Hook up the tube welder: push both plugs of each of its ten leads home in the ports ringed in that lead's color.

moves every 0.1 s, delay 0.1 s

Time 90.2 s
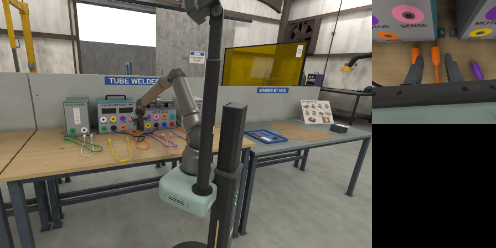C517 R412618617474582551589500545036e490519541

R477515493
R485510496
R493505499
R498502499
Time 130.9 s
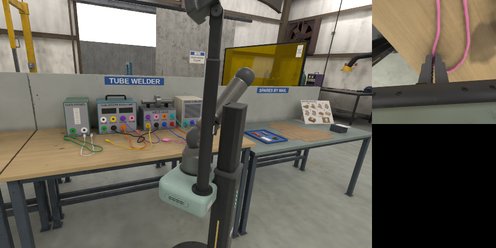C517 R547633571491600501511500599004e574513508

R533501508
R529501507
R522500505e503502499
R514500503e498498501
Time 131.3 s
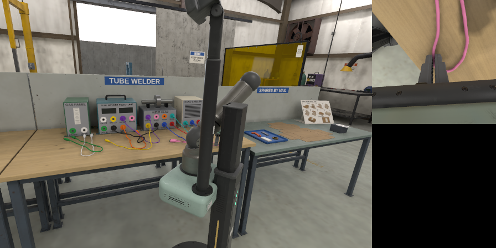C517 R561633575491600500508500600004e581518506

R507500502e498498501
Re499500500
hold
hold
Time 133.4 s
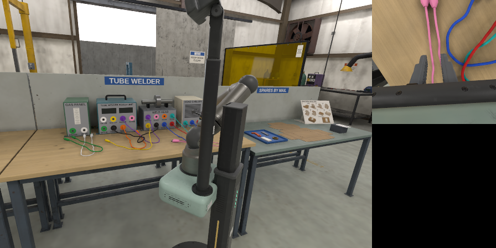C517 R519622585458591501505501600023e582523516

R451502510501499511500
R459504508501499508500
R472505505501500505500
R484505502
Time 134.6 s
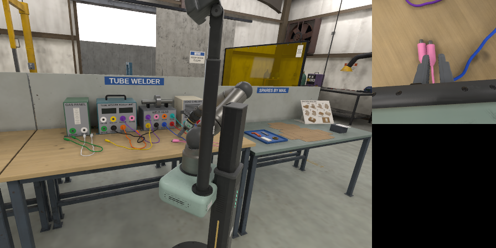C517 R495625589442582502503500600015e581532530

R510514499
R506516499
R502514500
R501509500
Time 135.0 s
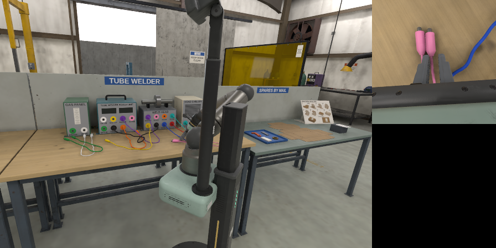C517 R498631588442582502503500600015e584535530

R500505500
R500502500500500499525
hold
hold
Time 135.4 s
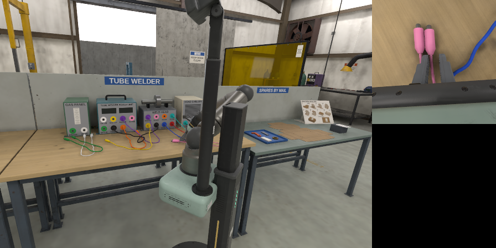C517 R498633588443582502503500600033e584536531

hold
hold
R496499499
R492500499
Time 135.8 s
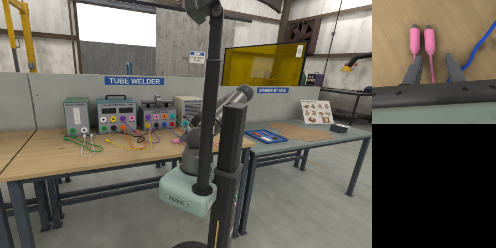C517 R498633588443582502503500600040e584536531

R487500499
R484500498
R483501498
R487502498
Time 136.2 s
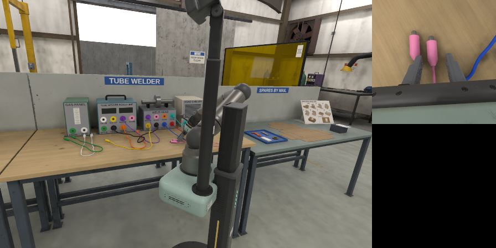C517 R493632588443582502503500600040e581535533

R492503499
R496505499500500500460
hold
hold
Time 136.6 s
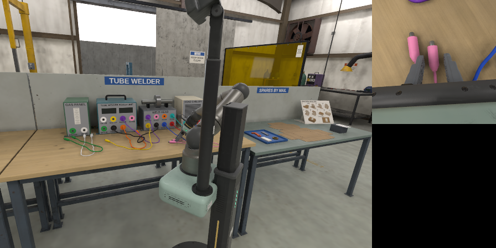C517 R490633587443582501503501600016e579535535

hold
hold
hold
R501495501
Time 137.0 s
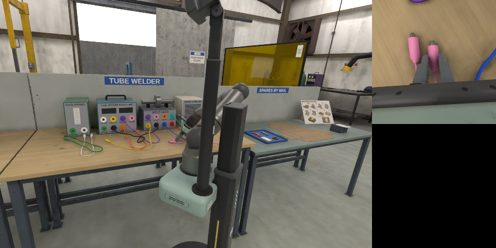C517 R490633587443582501503500600016e579535535

R501487501
R500478504500502500500
R497472507500505500500
R492472511500510500500
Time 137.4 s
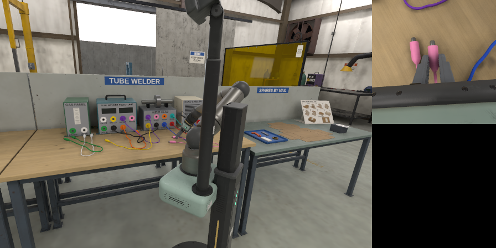C517 R490626589443582503505500600016e578532533

R489476515500516500500
R486481518500518500500
R485484519501518500500
R484486520501518500500
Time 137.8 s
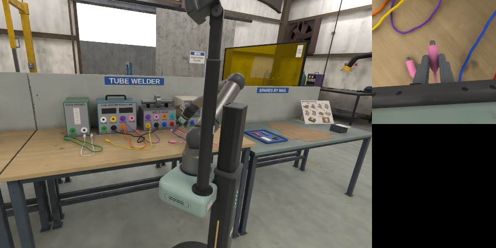C517 R484616595445582516528500596016e570521529

R483487520500518500500
R482489521500518500500
R482491522500519500500
R482493521500519500500
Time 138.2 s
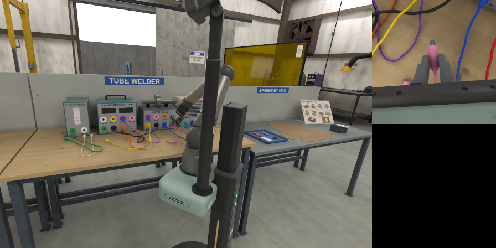C517 R476610605453582532557501582016e549510529

R482493521500518500500
R483494521500518499500
R483494522501518499500
R482495521501518500500
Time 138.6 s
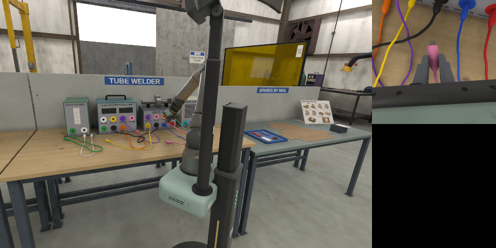C517 R469608614462582542575500566016e533505529

R483496521500518500500e455498500
R483497521500517499500
R482498523500516499500
R478499527500511500500
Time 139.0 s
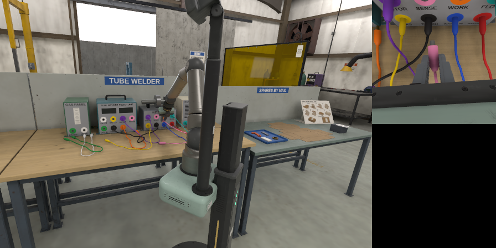C517 R461606623475582551590500545016e513504529

R476500531
R481501528
R487500521
R493500513
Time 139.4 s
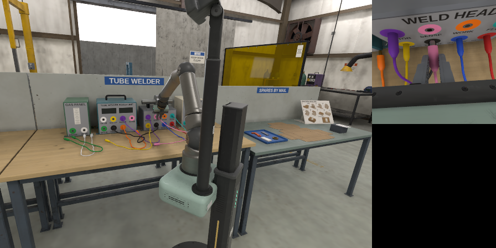C517 R452606635478582552592500538016e502510536

R497501507
hold
hold
R499500501
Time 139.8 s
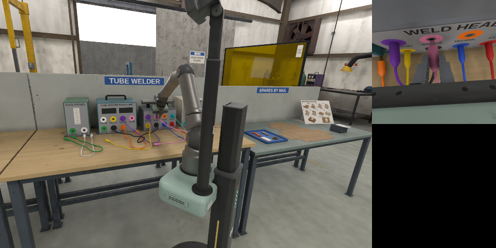C517 R450606638478582552592500538016e501513538

R498500502
R497501504
R497501506501500500500
R497501508
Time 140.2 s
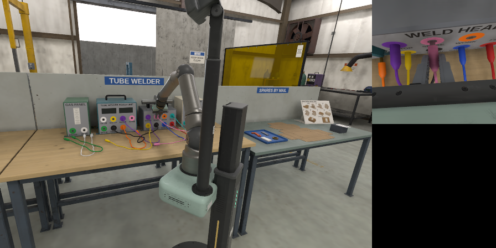C517 R450606639478582553592500538016e500513539

R496500510
R497500509501500501500
R497501508
hold
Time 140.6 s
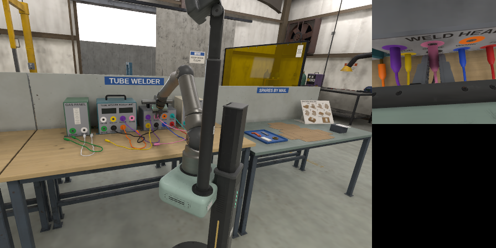C517 R449606640478582552592500538016e500515540

hold
R496501509
R495501512
R495501512503500501500
R496500512
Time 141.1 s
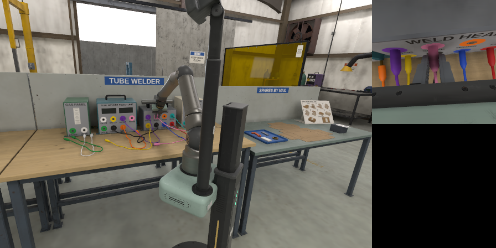C517 R449606641478583552592500538016e500515541

R495500512
hold
hold
R498500506502500501500
R499500501501500500515
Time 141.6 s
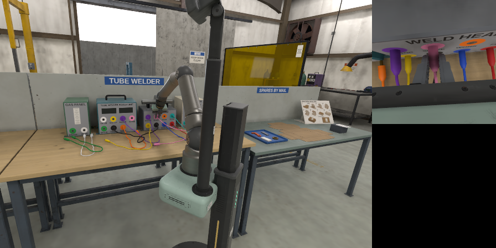C517 R449606641478583552592500538016e500515541

R500500500500500500500
hold
hold
R500499499
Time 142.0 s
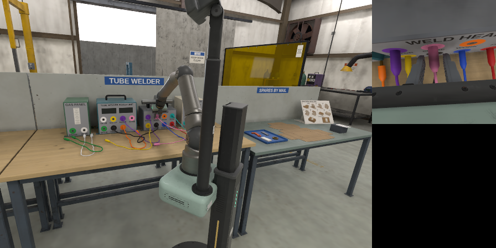C517 R449606641478583552592500538031e499515541

R502495496
R504489492
R505479485
R503473479500500500505
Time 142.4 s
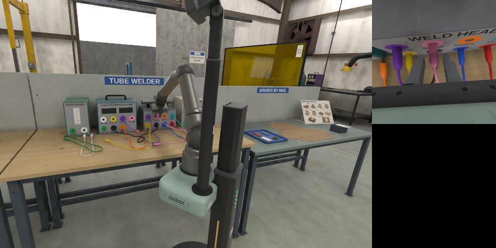C517 R450601638478582552592500538031e501511536

R488479474500499500500
R470491473500498500500
R457503478500498500500
R452511483
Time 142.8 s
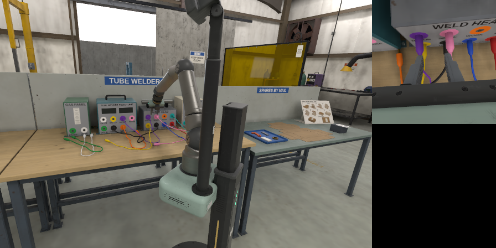C517 R439596627477582552591500540036e497507529

R451516486500499500500
R452519487501498500500
R460528490501498500500
R470538493500498500500
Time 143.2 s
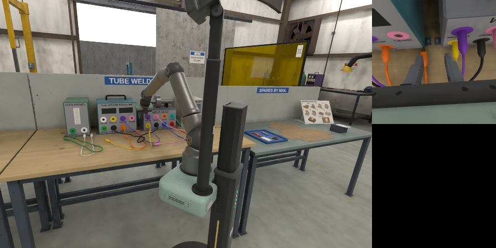C517 R419605621476582552591500542036e483513529

R484542498
R494538501
R499529501
R500519501
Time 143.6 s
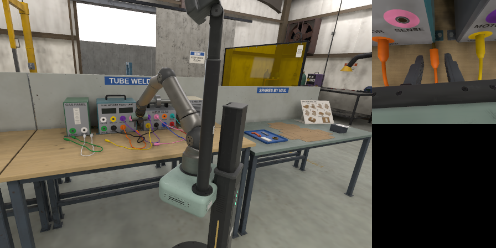C517 R415622620475582551590500543036e475520533

R500509500500499500500
hold
hold
R500500500
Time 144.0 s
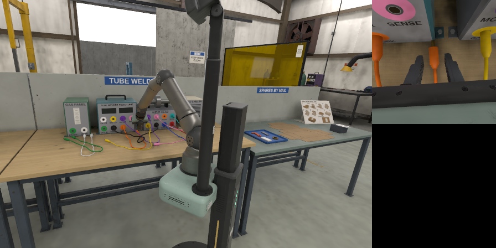C517 R415624621475582551590500544036e474521533

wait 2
R499503501
R499507503
R498513505
R497516506501501500500
R497516504
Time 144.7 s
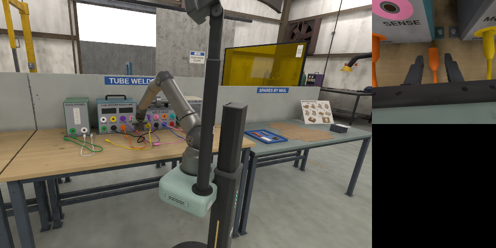C517 R414627622475582551590500544036e473524535

R498512502
R501508501
R500504500
hold
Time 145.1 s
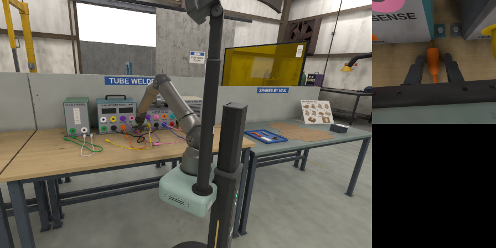C517 R413633623475582552590500543036e469527536

hold
R500500500500500500464
hold
hold
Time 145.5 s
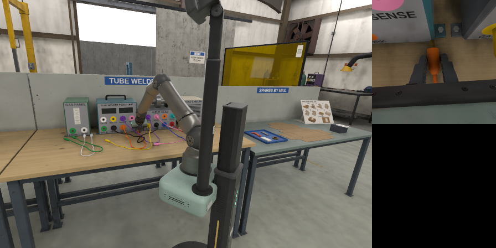C517 R413633623475582552590500543018e469527536

hold
R500499500
R500494500
R500486500
R501473499e516486499
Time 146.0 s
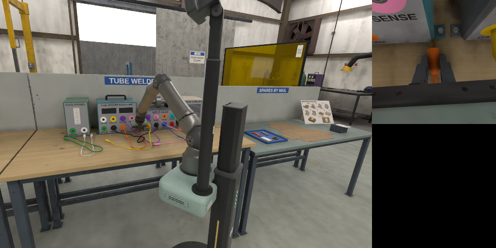C517 R413631623475582552590500543018e469527536

R503463499e522481496
R509455498e525477492
R516452497499501500500e528475489
R528456500e531476489
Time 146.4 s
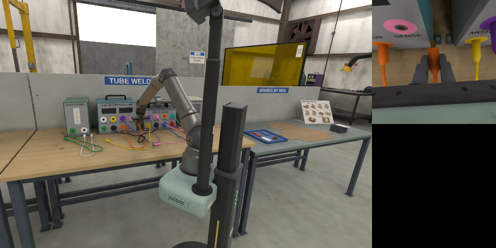C517 R416614622475582552590500543018e478519534

R537465502499501500500
R545476505499501500500
R550484509499501500500
R552493513499501500500
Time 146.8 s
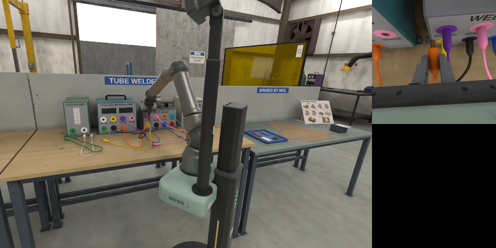C517 R433600624476582552591500541018e492509529

R552499514499501499500
R551504517499501499500
R549507520
R542513523
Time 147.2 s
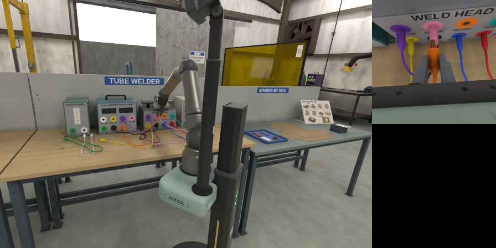C517 R456600631478583551592500540018e505507531

R533515525
R517512524
R503506520
R497502513
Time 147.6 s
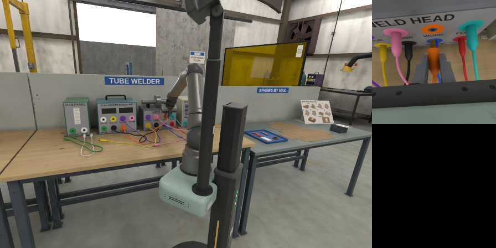C517 R467606642478583551592500540018e513511539

R497500507
hold
hold
hold
R500500501500500500500
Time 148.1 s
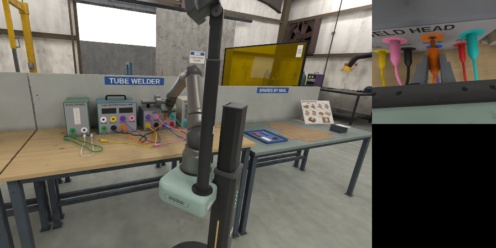C517 R466606644478583551592500540018e512514542

R500501503
R499502505
R498502506
R497501508
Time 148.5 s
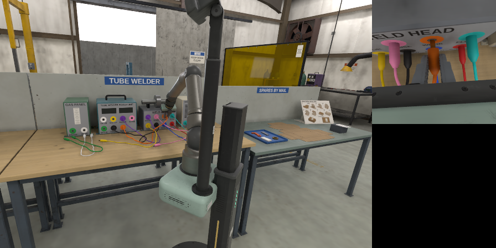C517 R465607646478583551592500540018e511515543

R497500509501500500500
R498500507
hold
hold
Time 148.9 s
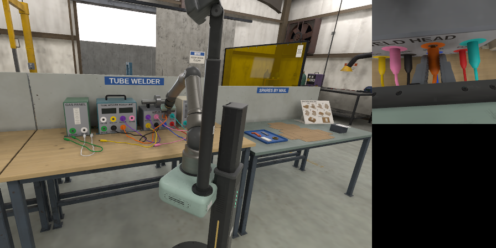C517 R464607648478583552592500540018e511516545

R498500506
R497500509501500500500
R496500512
R496500512
R496500511502500501500
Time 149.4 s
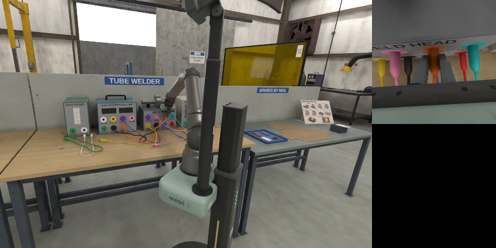C517 R464607649478583551592500539018e510517546

hold
hold
R498500505501500500500
R500500501500500500515
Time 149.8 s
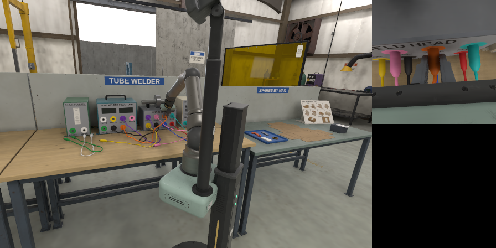C517 R464607649478583551592500539018e510517546

R500500500
hold
hold
R500500499
R502495496
